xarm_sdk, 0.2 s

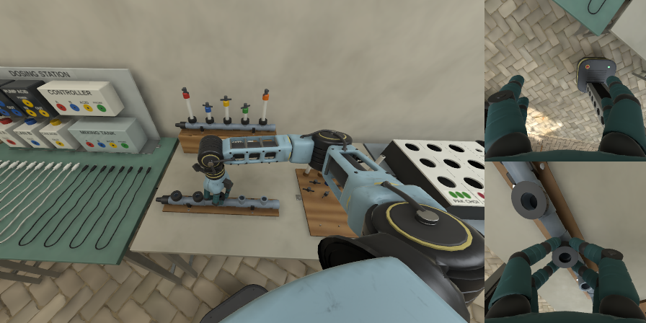R 435 -122 869, 0 0 -100, 50 -87 0, 10, tips 19 -13 129, 19 13 129, -19 15 129, -19 -15 130. L 328 376 1068, 0 0 -100, 0 -100 0, 112, tips 19 66 131, 19 -66 131, -19 -66 131, -19 66 131. Base. Head -29 47. Camera 123 -38 1389, 59 -34 -73, -49 -87 0
right.set_servo_cartesian([435.2, -121.5, 869.3, -179.9, 0.1, 30.0])
right.set_gripper_position(78)
right.move_thumb(19.3, -13.4, 129.3)
right.move_index(18.6, 13.1, 129.3)
right.move_middle(-18.6, 14.6, 129.4)
right.move_ring(-18.6, -14.6, 130.0)
left.set_servo_cartesian([327.8, 376.4, 1068.0, -180.0, 0.1, 0.0])
left.set_gripper_position(850)
left.move_thumb(18.6, 66.1, 131.0)
left.move_index(18.6, -66.1, 131.1)
left.move_middle(-18.6, -66.1, 131.0)
left.move_ring(-18.6, 66.1, 131.0)
base.move(0.0, 0.0, 0.0)
head.move(-29.4, 46.9)

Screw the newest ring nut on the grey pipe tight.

right.set_servo_cartesian([434.8, -121.2, 870.8, -179.9, 0.1, -11.0])
right.set_gripper_position(0)
right.move_thumb(18.5, -3.3, 125.2)
right.move_index(18.6, -3.8, 121.3)
right.move_middle(-18.6, -3.4, 121.4)
right.move_ring(-18.6, 5.8, 120.1)
left.set_servo_cartesian([327.7, 376.5, 1067.9, -180.0, 0.0, 0.0])
base.move(-0.1, -0.1, 0.0)
head.move(-29.3, 46.9)
